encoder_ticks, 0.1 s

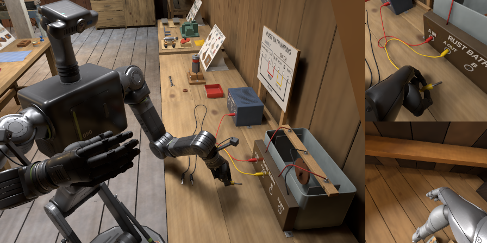R joints 51 83 -37 133 -34 -10 -160, 403 -179 523, 25 96 9, 86 -26 43, 96, tips 15 -12 123, 21 106 124, 4 106 125, -13 107 122, -28 104 102. L joints 18 8 -12 110 -12 -114 126, 464 243 57, 54 -23 -81, 28 -86 43, 2, tips 18 -34 106, 18 -57 109, 7 -46 62, -10 -43 55, -22 -42 50. Torso joints 358. Base. Camera 767 -456 840, -50 67 -55, 82 58 -3
2625,2994,1625,3565,1658,1929,229,96,15,-12,123,21,106,124,4,106,125,-13,107,122,-28,104,102,2252,2136,1912,3303,1911,754,3484,2,18,-34,106,18,-57,109,7,-46,62,-10,-43,55,-22,-42,50,358,0,0,2048

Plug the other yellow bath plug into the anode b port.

2631,2994,1621,3565,1664,1929,225,96,15,-12,123,21,106,124,4,106,125,-13,107,122,-28,104,102,2331,2072,1921,3185,1873,742,3564,0,20,-43,102,20,-48,103,7,-46,63,-11,-43,56,-22,-42,50,357,0,0,2048
